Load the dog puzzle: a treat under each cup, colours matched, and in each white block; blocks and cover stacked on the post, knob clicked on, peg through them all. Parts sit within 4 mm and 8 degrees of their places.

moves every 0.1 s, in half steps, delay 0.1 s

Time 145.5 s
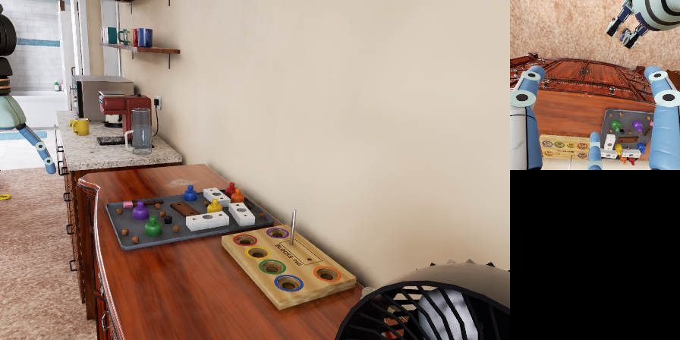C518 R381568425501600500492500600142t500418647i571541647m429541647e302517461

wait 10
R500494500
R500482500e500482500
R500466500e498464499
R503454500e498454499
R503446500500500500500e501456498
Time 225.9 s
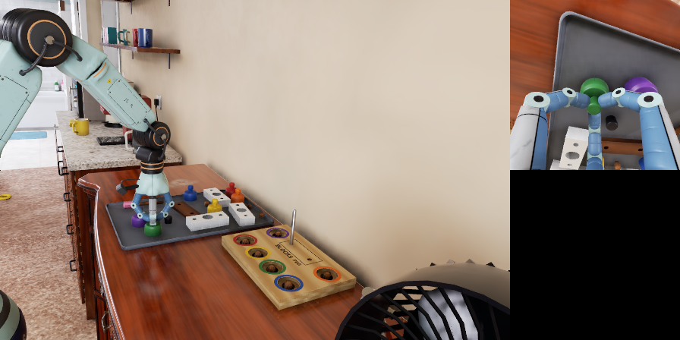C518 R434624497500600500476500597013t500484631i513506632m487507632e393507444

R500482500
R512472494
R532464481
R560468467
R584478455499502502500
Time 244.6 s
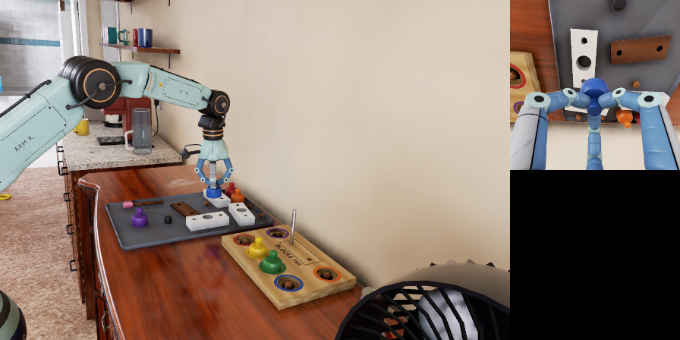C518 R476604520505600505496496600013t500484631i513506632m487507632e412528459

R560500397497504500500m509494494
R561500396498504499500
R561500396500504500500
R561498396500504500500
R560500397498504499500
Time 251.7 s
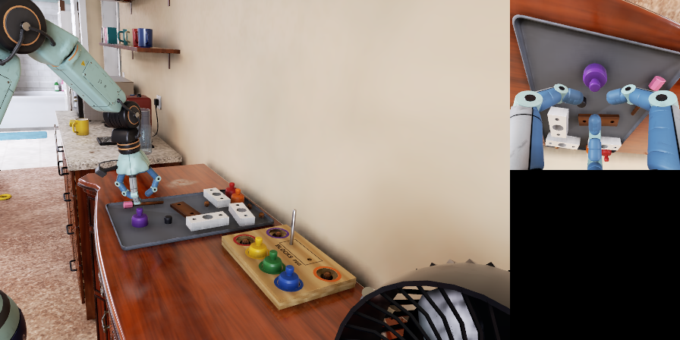C518 R422613510513599510483492598035t500474633i523513633m478512632e382501441

R498540499
R500540497
R500534497
R498524499
R498514499
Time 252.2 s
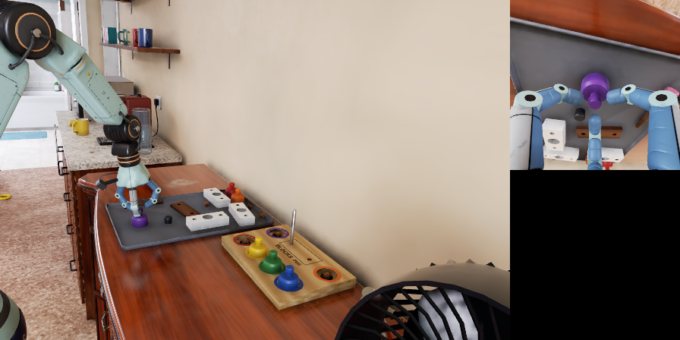C518 R422623509513599510483492598035t500474633i523513633m478512632e385504445

hold
hold
hold
Rt500512500i490494500m510495500
hold
Rt500511500i489494500m510494500
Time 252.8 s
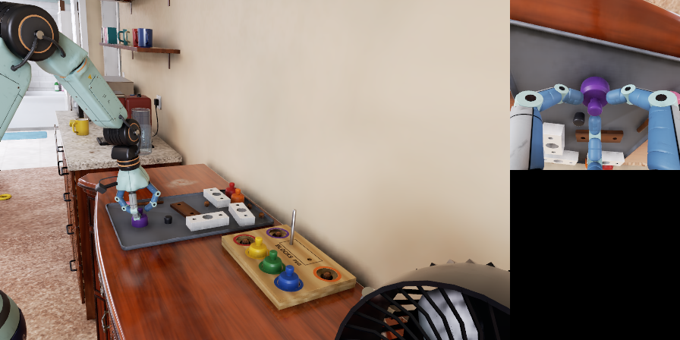C518 R421625509513599510483492598031t500477633i521512633m480512632e385505446

Rt500498499i498499499m501499499
Rt500499498i496498497m503498497
Rt500503496i493497494m507496494
Rt500505496i492496493m508495494
Rt500506497i491496494m509495495
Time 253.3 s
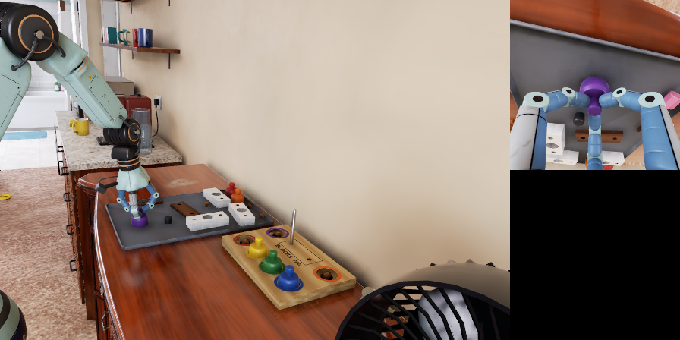C518 R421625509513599510483492598015t500483631i513507632m487507631e385505446

R500494500m508496496
R502482501i492496496
R513466500
R534454495m508496495
R567456490500502500500
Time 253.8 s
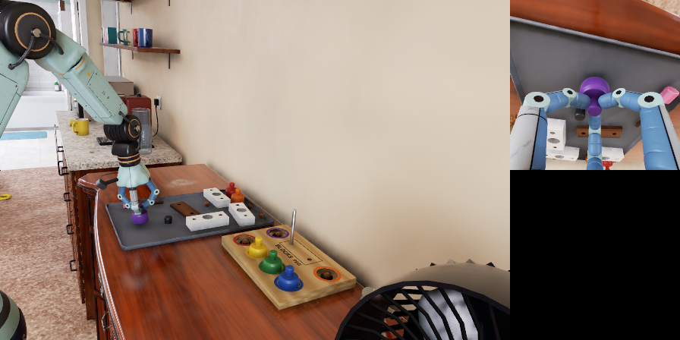C518 R422621509514599510483492598014t500484631i513507632m487507631e385503444

R600472487500506500500
R621486486500508500500
R626494485500510500500
R626496485500510500500t500506497i491495494m509495494
R625498484500512500500
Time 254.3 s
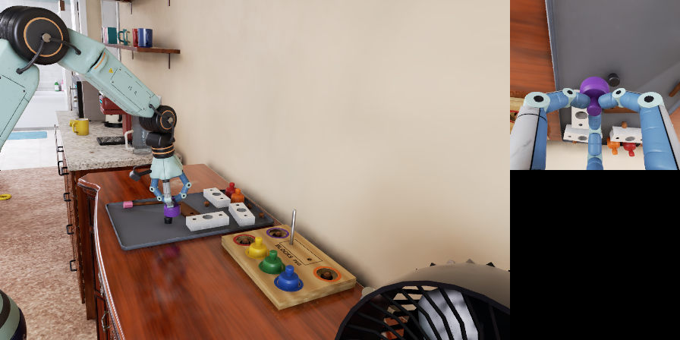C518 R449613506513599509489492599014t500484631i513507632m487507631e394507443

R625498484500512497500
R625496484500512497500
R625496484501512498500
R625498484501512498500
R626498485500510497500
